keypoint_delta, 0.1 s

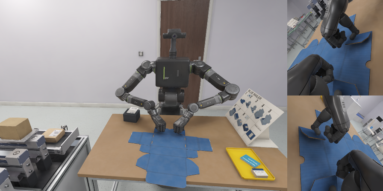R 118 710 1009, 5 100 -6, 63 -8 -77, 8, tips 16 17 106, 20 38 69, 6 44 74, -10 40 66, -22 39 60. L 231 709 988, -7 100 -4, 87 9 48, 8, tips 16 -17 107, 20 -37 68, 6 -44 74, -10 -41 66, -21 -39 60. Base. Camera 727, -1 37 93, 100 3 0

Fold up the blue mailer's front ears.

R506512499498500503504499496t500499500i500500500m500500500r500500500l501500499 L495512502495499497502500502t500500500i500500500m500500499r500500499l500500499
